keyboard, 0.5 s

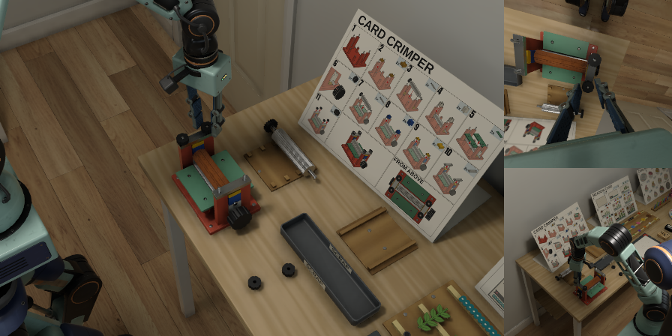R -88 961 881, 1 100 1, -87 0 50, 33. Base. Camera 1104, 0 78 62, 100 -1 0

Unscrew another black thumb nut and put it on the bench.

> e14 x33
